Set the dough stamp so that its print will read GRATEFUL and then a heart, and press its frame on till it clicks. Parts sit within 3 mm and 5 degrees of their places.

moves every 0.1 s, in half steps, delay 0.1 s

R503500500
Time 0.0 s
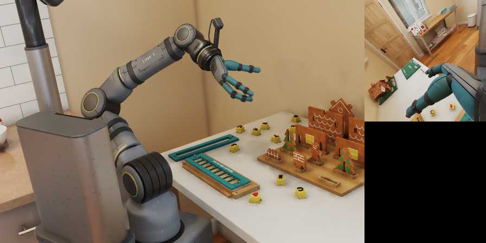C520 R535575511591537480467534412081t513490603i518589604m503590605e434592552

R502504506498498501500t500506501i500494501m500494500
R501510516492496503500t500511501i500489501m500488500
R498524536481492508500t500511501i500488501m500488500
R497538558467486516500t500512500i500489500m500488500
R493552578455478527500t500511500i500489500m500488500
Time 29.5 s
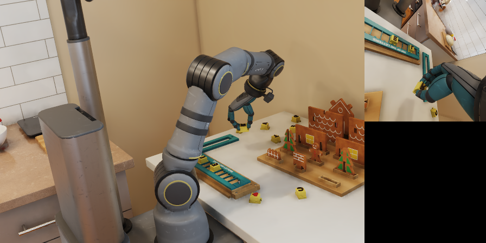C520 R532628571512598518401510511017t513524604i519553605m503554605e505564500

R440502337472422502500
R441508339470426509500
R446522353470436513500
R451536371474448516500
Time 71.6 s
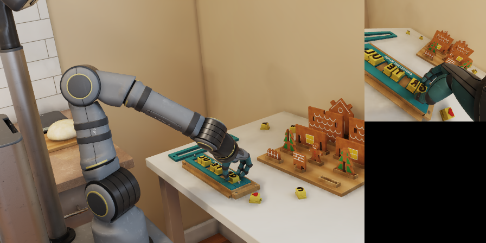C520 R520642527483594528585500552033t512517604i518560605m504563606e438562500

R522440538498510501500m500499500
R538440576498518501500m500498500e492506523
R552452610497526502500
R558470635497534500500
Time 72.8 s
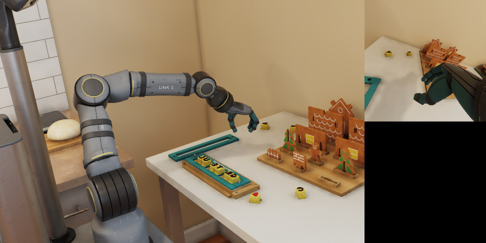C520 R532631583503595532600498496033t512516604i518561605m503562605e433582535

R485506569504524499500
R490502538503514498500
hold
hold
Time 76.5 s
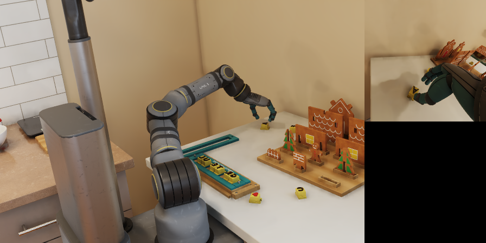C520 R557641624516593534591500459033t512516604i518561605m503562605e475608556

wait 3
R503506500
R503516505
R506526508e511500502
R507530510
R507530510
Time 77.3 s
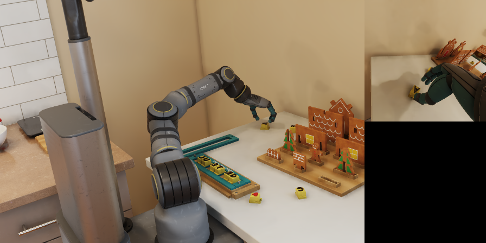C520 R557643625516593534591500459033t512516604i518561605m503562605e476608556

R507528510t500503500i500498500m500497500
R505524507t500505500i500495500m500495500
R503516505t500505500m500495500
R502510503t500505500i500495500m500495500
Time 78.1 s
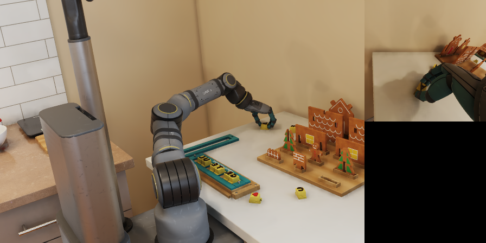C520 R558648627516593534591500459020t513522605i518554605m503555606e478610557

Rt502519493i500490496m500494497
R502498499t501516495i500491497m500494498
R500486497500498500500t501517494i499490497m500493498
R500468497499494498500t501514495i499491497m500494498
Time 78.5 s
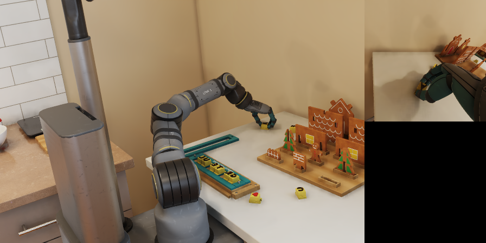C520 R558648627516593534591500459018t513524604i518554605m503556605e478610557

R501438492494476492500t501511497i500493498
R501410484490456485500i500492498e466438475
R501394467482434478500e449410458
R499392447476420473500m500495498
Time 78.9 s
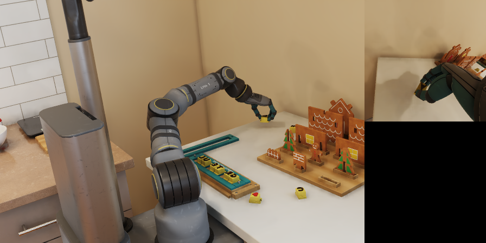C520 R558637626515593533597493477018t513524604i518554605m503555605e474602554

R499408425472410471500t501514496i500491497
R497428409469406470500t501516495i500490497m501494498
R497454397465404471500t501518494i499489496m501493497
R493474395463402472500i499489496
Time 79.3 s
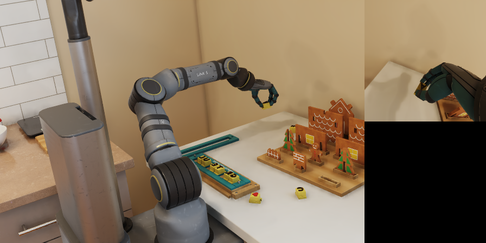C520 R558624613515595527594478526018t513524604i518554605m504555605e468581539

R491490396461400476500t501519494i499488496m500492497
R486500400462398480500
R484500404461396483500t501516495i500490497m500493498
R482496408462396485500t501518494i500488496m500492497
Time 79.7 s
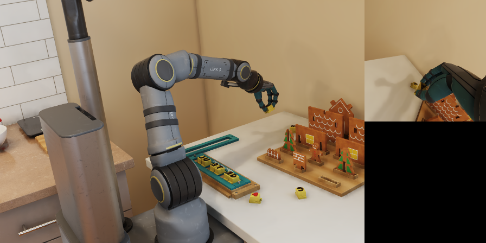C520 R556624597515598515564479573018t513524604i517554605m504555605e482564514

R479492410464394486500
R475492412463394489500
R473494416464394494500
R468494420462394498500
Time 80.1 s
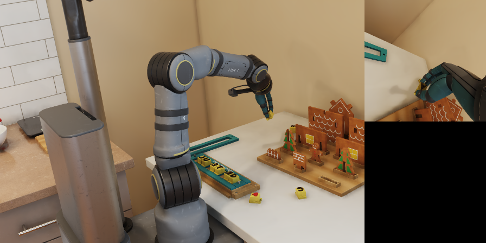C520 R553623584517598504514493599018t513524604i518554605m503555605e490561502

R465496422461394500500
R461496423461394503500
R458496422461396508500e505510545
R453496423459396511500e506510547
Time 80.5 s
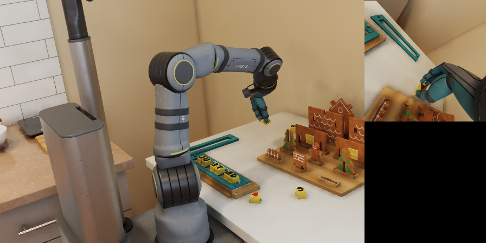C520 R547623571519598494460513591018t513524604i518554605m503555605e490562506

R447498425459396514500
R443498425458398517500
R437498424459398519500
R432498423459400521500
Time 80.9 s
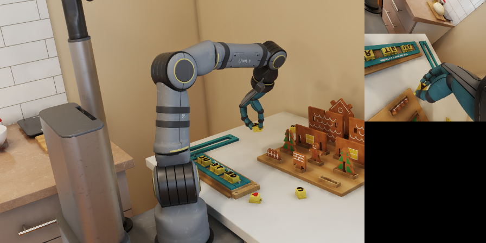C520 R539623559519597484419525553018t513524604i518554605m503555605e490563511

R425500423460400523500
R418504421460402526500
R412514420461404528500
R408526420463406528500
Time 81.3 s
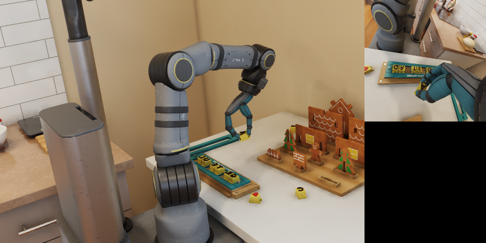C520 R527624547519595474402520499018t513524604i518554605m503555605e489562509

R416548429469414529500
R430566442474424526500
R455568460480444521500
R475560478488464514500
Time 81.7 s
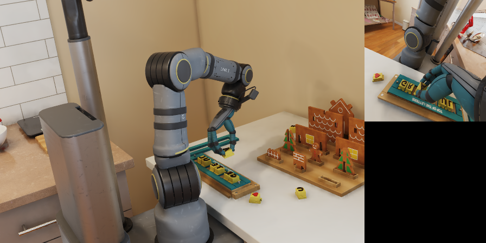C520 R516632537519593469410504457018t513524604i518554605m503555605e487562506

R490538490
Rt501512497i500492498m500493498
R500508497
hold
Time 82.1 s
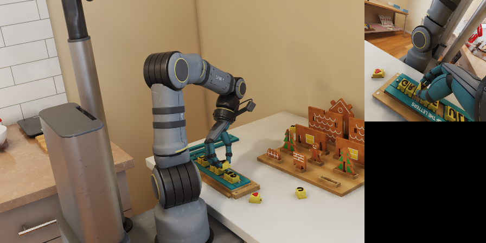C520 R514637536519593467413500450018t513524604i518554605m503555606e486562509

Rt501513496
hold
hold
hold
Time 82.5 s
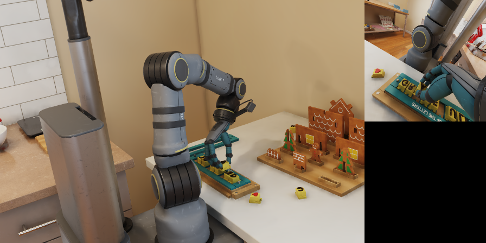C520 R514637536519593467413500450018t513524604i518554605m503555606e486562509

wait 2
R503508500499500506500
R503516500499498513500
R503522500
R503524500
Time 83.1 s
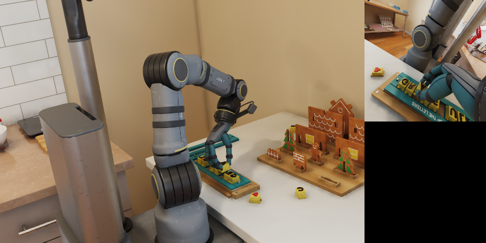C520 R514638536516593467414497450018t513524604i518554605m503555606e486563511

R500522500
R500518500
R502516499
R502514499
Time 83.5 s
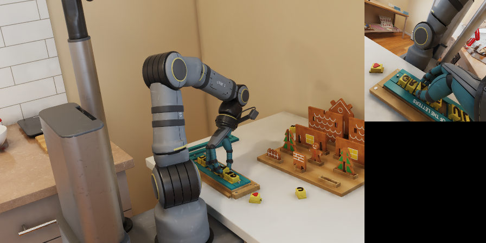C520 R514642536514593467414495449018t513524604i518554605m503555606e485564515

hold
hold
hold
Rt500514496i499491497m501493497
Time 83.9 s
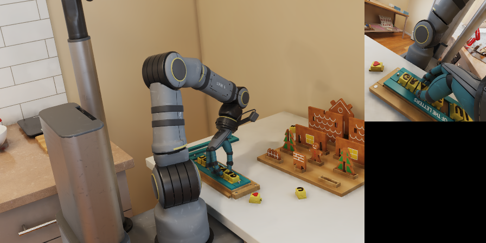C520 R514643536514593467414495449018t513524604i518554605m503555606e485564516

Rt501516495i499489496
Rt501518494i499488496m500492496
Rt500513497i500492498m500494497
hold
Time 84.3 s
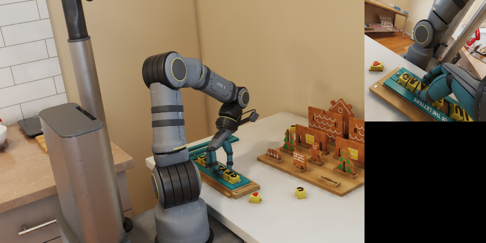C520 R514643536514593467414495449018t513524604i517554605m503555605e485564516

hold
Ri500492497
R502502499t500508498i500496499m500496499
Rt500501500i500499500m500499500
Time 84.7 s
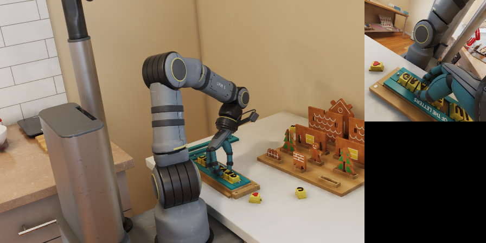C520 R514643536514593467414495449018t513523605i518553605m504555605e485564516

R502504499t500499500i500501500m500501500
R502502499t500499500i500502500m500502500
R502500499t500498500i500502500m500503500
R502496499t500497500i500503500m500504500
R502488499t500493500i500506500m500508501
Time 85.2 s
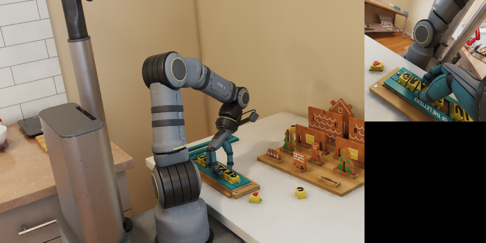C520 R514643536514593467414495449023t513521605i518557606m504556605e485564516

R502478499m500508501
R508466487503508498500t500497500m500504500
R522456465509524496500
R535454439520546493500t500501500m500499500
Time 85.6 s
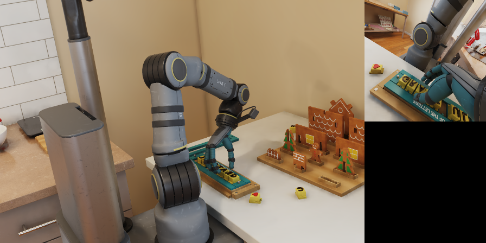C520 R515639535514594468412496452034t513516605i518562606m504563605e486563511

R548466415531566493500
R555480401540582494500
R556494395545590498500e528524302
R554504396543592502500e501534331
